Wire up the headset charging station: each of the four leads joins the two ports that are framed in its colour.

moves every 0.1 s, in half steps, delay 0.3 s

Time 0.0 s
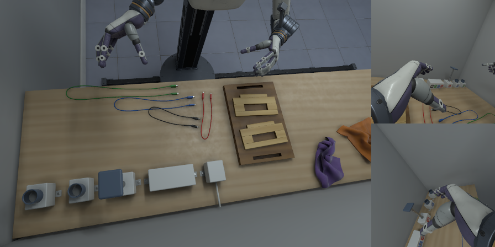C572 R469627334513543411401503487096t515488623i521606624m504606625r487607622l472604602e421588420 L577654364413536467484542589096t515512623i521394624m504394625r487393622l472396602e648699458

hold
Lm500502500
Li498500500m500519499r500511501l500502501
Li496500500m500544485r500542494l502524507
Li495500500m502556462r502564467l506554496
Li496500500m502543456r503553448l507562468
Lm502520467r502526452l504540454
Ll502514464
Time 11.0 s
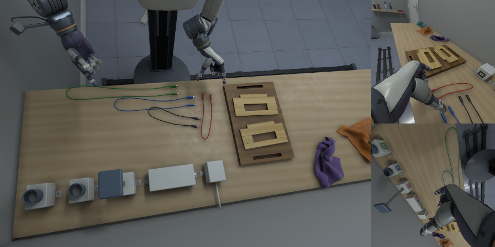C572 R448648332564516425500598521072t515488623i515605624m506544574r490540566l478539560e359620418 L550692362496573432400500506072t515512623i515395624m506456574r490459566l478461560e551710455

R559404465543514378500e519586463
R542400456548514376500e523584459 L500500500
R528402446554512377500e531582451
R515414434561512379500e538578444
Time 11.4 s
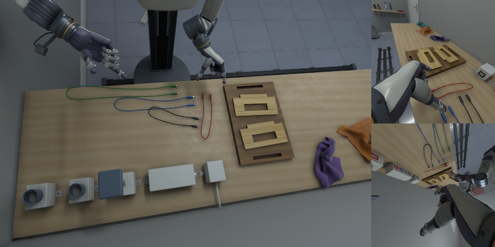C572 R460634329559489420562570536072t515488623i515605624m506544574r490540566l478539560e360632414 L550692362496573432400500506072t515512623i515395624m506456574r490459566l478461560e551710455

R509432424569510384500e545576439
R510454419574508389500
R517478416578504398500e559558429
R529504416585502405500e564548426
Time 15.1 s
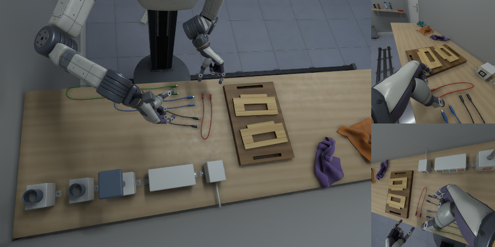C572 R506665317570549552511564424050t515500624i515588625m506544574r490540566l478539560e409654361 L550694363496573432400500506051t515500624i515412625m506456574r490459566l478461560e552710458

R500526500t500511500i500488500 L498520510t500489500i500512500
R500526500t500510500i500488500 L498522510t500490500i500511500
R500524500t500509500i500492500 L497520508t500491500i500505500
R500526500t500510500i500494500 L499520508t500490500i500503500
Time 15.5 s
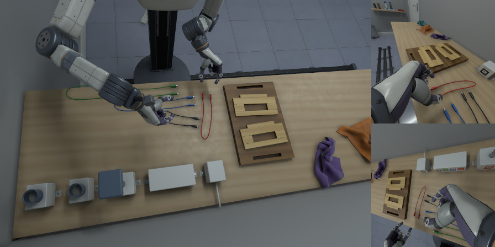C572 R506669317570550552511564424032t515513624i515575626m506544574r490540566l478539560e409656362 L550697364496573432400500506032t515487624i515425626m506457574r490459566l478461560e553710461

R500526500t500511500 L499520508t500500499i500504499e513496517
R500526500t500502499i500495499r500500499 L498520510t500495499i500510498m500500499r500500498l501500498e515496519
R500526500t501507498i501490497m500500498r500501498l501500498 L496520510t500499500i500502500m500500501r500500499l501500500e511496518
R500526500t500502499i500498499m501500500r500501500l501500500 L498522510t500491499i500505499m500500499r500500499l500500499e509496520
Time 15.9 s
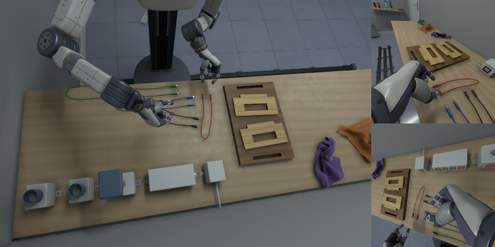C572 R506674317570549552511564424013t515525625i516564626m506543574r490540566l478539560e409659364 L549701366496573432400500506016t515476624i516433626m506457574r490459566l478461560e554709466

R500526500500500498500t500509499i500494499m500500499r500500499l500500499 L499522508t500498501i500495501m500500501r500500501l500500501e509496518
R500526500t500512497i501492497m500500497r500500497l500500497 L499520508t500498500i499496500e516498513
R500526500t501514496i502488496r500500497l501500497 L499520508e523498508
R500526500t500496502i499508502m500500502r500500502l500500501 L498520510e530498503
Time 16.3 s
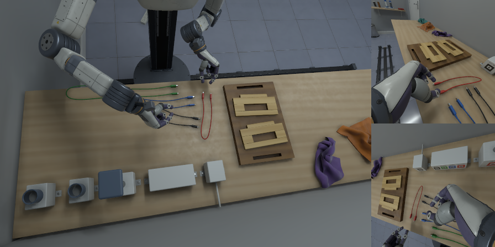C572 R506679317570549552511564424005t515531623i516558624m507543573r490541566l479539559e408661365 L549705368496573432400500506009t515471624i516439625m506457574r490460565l479461559e557708469

R500526500m500500502r500500502l500500502 L498520510e530496503
R500524500m500500502r500500502 L499520508e523496506
R500524500m500500501r500500501l500500501 L499520508
R500526500 L499520508
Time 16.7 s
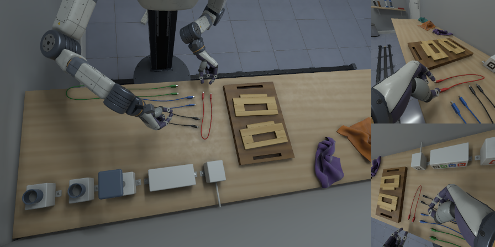C572 R506684317570549552511564424002t515534624i516559625m506543573r490540565l479539559e408663366 L548709369496573432400500506012t515472624i515434625m506457575r490460566l479461560e561708471

R500526502 L499516508
R500524500 L499512506
R500522500 L499508504
R500518500 L500506502
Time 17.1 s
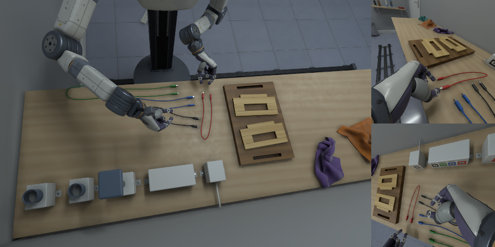C572 R506688317570549552511564424007t515531625i516563625m506544574r490540566l478539559e409664367 L548712371496573432400500506012t515472624i515434625m506457575r490460566l479461560e563707472

R500512500
hold
R500502500
hold
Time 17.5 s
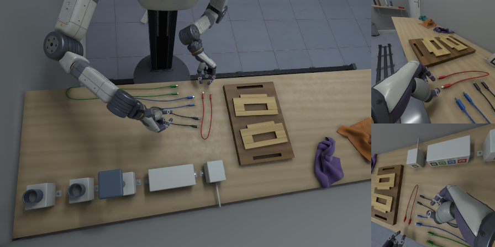C572 R506692317570549552511564424007t515531625i516563625m506544574r490540566l478539559e409666368 L548714371496573432400500506012t515472624i515434625m506457575r490460566l479461560e564706474

hold
L498506486
L497514471498498500500e510508467
L497522459e519512447
L498528453e517510446
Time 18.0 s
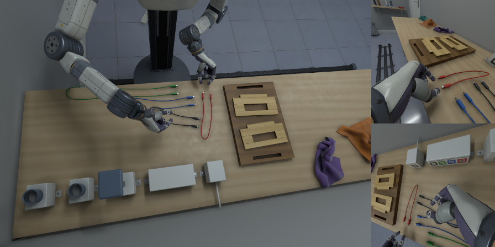C572 R506693317570549552511564424007t515531625i516563625m506544574r490540566l478539559e409666368 L548714371496573432400500506012t515472624i515434625m506457575r490460566l479461560e564706474

L499532457500498502500e503508460
L500532464e497504471
L498526475e504502478
L499518484e511500482
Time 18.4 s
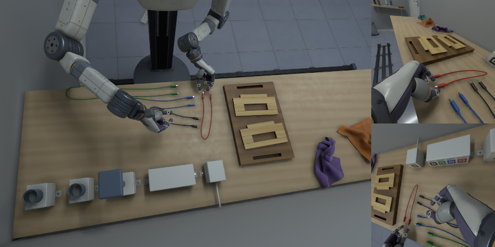C572 R506693317570549552511564424007t515531625i516563625m506544574r490540566l478539559e409667368 L548718364497573431400500505012t515472624i515434625m506457575r490460566l479461560e566708466

Le510500488
L500504498
hold
hold
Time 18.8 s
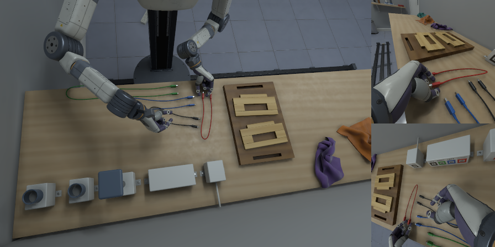C572 R506692317570549552511564424007t515531625i516563625m506544574r490540566l478539559e409666368 L548723359497572431400500504012t515472624i515434625m506457575r490460566l479461560e566709461

Lt500496500i500503500
hold
Lt500496500
Lt499496500i500503500
Li500503500
Lt500497500i500503500
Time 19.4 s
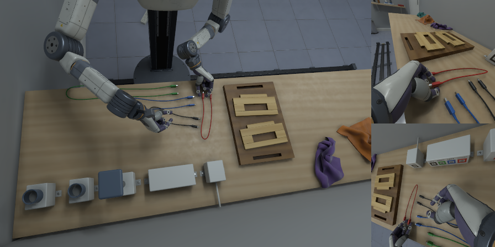C572 R506692317570549552511564424007t515531625i516563625m506544574r490540566l478539559e409666368 L547723359497572431400500504008t515469624i515436625m506457574r490460566l479461560e567709461

Lt500496500i500504500
hold
Lt500496500i500504500
Lt500499500i500501500
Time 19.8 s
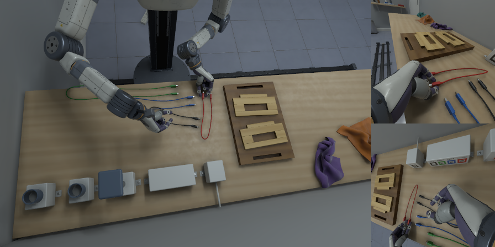C572 R506692317570549552511564424007t515531625i516563625m506544574r490540566l478539559e409666368 L548723359497572431400500504003t515466624i515439625m506457574r490460566l479461560e567709461

Lt501495498i501506498m500500499r500500499l500500499
Lt501488496i502512496m500500497r500500497l501500497
Lt502484494i503516494
Lm500500497r500500497
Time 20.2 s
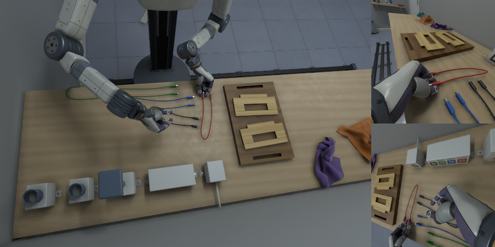C572 R506692317570549552511564424007t515531625i516563625m506544574r490540566l478539559e409666368 L548723359497572431400500504000t515463625i516441626m506457574r490460566l479461560e567709461

L500498500t502484494m500500497r500500497l501500497
L500484500i502515494m500500497
L498468498500502498500m500500497r500500497
L496444489495512493500m500500497r500500497l500500498
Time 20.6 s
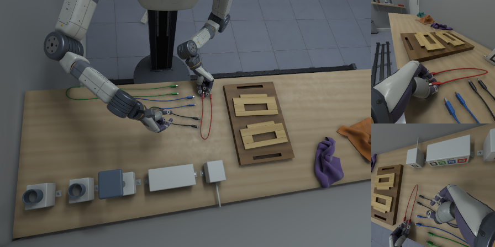C572 R506692317570549552511564424007t515531625i516563625m506544574r490540566l478539559e409666368 L548723359497572431400500504000t515462624i517443625m506456571r490460563l479461557e567709461

L490432478488524486500e530496477
L487440467481536480500m500500497r500499497l500500498e557490477
L484458461478544476500e576484481
L483474458476550474500m500500497l500499498
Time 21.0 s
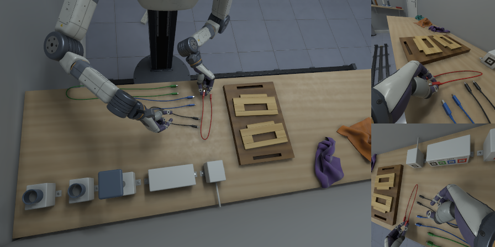C572 R506692317570549552511564424007t515531625i516563625m506544574r490540566l478539559e409666368 L547714357495571429401504511000t515462624i516443625m506456567r490460559l479461554e569709458

L480480460476552474500
L482484460476552474500m500499498r500499499
L485484459474550473500
L485482459474550473500m500499499l500499500e584460472
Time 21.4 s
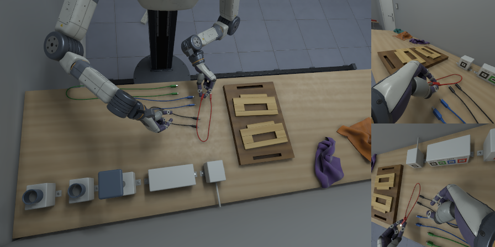C572 R506693317570549552511564424007t515531625i516563625m506544574r490540566l478539559e409666368 L543708350485563423409521535000t515462624i516443625m506456565r490459557l479460552e579706455

L485482459474550473500r499499499e579456467
L485482457475550471500e573454464
R502500500 L485484457476550474500
R514502502 L483482457476550474500
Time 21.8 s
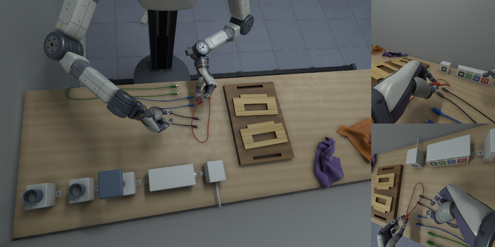C572 R506693317570549552511564424007t515531625i516563625m506544574r490540566l478539559e409666368 L540704342470554421429543556000t515462624i516443625m506455563r490458557l478459551e594700452

R532502505 L483480457476552474500
R553502509 L483480457476550474500
R563502511 L487482459478546476500e521478461
R555502511500500502500 L489486468483534481500e509488469
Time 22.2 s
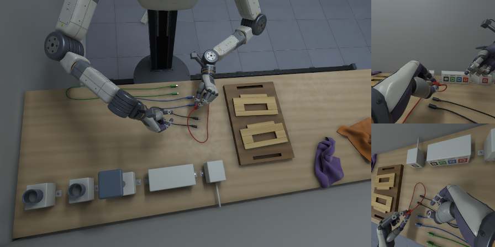C572 R507693317570549552511564424007t515531625i516563625m506544574r490540566l478539559e409666368 L536701334454549426459563566000t515462624i516443625m506455563r490458556l478459551e606692445

R537500506 L494490477490522488500e501496480
R518500503 L496494489495512495500
R506500501
L498500500
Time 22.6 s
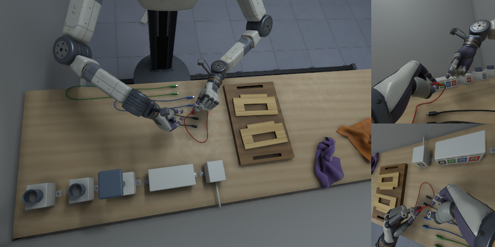C572 R518693319570549552511564424007t515531625i516563625m506544574r490540566l478539559e417668365 L533697327442547434489576564000t515462624i516443625m506455563r489458556l478459551e611688437

hold
hold
R500506498499494492500
R503510494501486482500
R505516493502478474500
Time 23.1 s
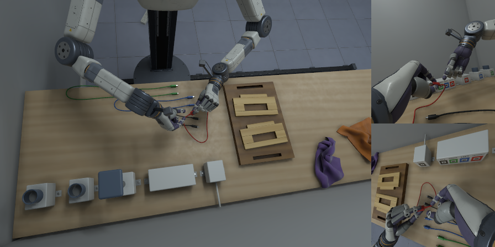C572 R519693319570550552511564424007t515531625i516563625m506544574r490540566l478539559e418668365 L532697327440547435491577564000t515462624i516443625m506455563r489458556l478459551e610688437

R508518491505476472500
R509520493503476470500
R514520498503476470500
R521522508503478472500
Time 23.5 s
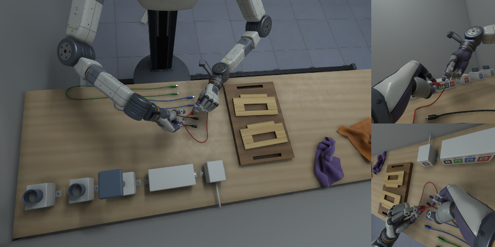C572 R520695319569541559526563427007t515531625i516563625m506544574r490540566l478539559e420671366 L532697327440547435491577564000t515462624i516443625m506455563r489458556l478459551e610688437

R526520517504482478500
R525516519
R519508518
hold
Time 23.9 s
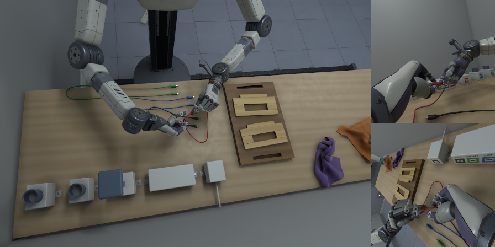C572 R522697319566528569545558433007t515531625i516563625m506544574r490540566l478539559e426675367 L532697327440547435491577564000t515462624i516443625m506455563r489458556l478459551e610688437

R503502507500500500500
hold
hold
hold
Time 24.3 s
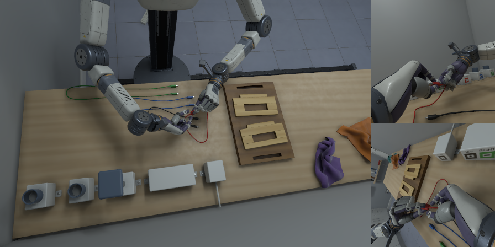C572 R526699322565524572551557435007t515531625i516563625m506544574r490540566l478539559e429677368 L532697327440547435491577564000t515462624i516443625m506455563r489458556l478459551e610688437

R502502500t499507500i500495500
hold
Rt500507500i501495500
Rt500506500i500498500
Rt501506500i500500499
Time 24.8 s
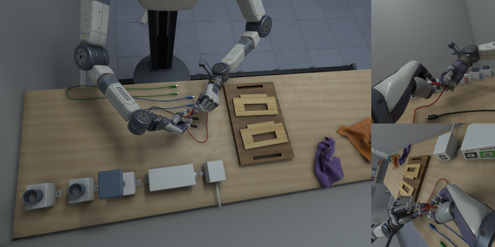C572 R526700323565524572551557435004t515534625i515561626m506544574r490540566l478539559e429677368 L532697327440547435491577564000t515462624i516443625m506455563r489458556l478459551e610688437

Rt501508499 Lt504484494r500499500
Rt501507499
Rt501505498i501495499
Rt501508496i501491498m500500497r500500497l501500498
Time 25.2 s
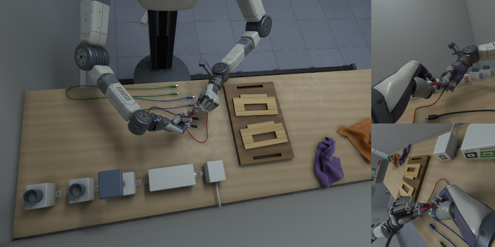C572 R526700322565524572551557435000t514539625i516559626m506544574r490540566l478539559e429677368 L532697327440547435491577564000t514462624i516443625m506455563r489458556l478459551e610688437

Rt502510495i502489497
Rt501509497i501492498m500500497r500500497l501501497
Rt501506498i501496499m500500497r500500497l501500497
Rm500500497r500500497 Lt503485495
